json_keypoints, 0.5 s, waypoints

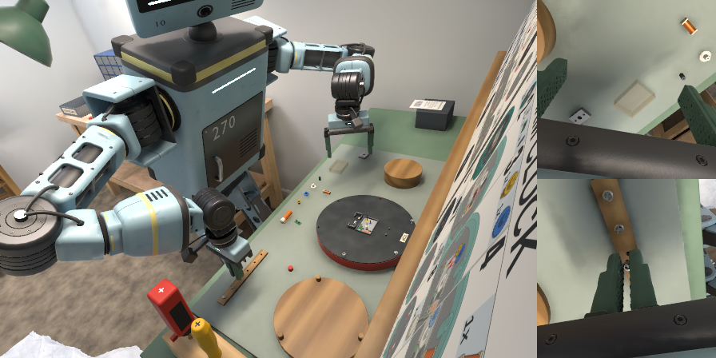R 277 -291 46, -1 0 -100, -100 8 1, 8. L 357 187 127, 0 0 -100, -88 -47 0, 110. Base. Camera 722 -583 651, -56 60 -57, 80 58 -18
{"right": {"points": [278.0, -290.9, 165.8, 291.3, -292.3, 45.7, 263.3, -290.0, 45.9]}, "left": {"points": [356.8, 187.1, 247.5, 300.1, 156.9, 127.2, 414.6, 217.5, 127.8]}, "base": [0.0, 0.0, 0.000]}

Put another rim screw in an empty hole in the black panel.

{"right": {"points": [313.0, -225.1, 214.8, 325.0, -226.3, 94.7, 299.6, -224.3, 94.9]}, "left": {"points": [356.8, 187.2, 247.5, 300.1, 157.0, 127.2, 414.6, 217.6, 127.8]}}
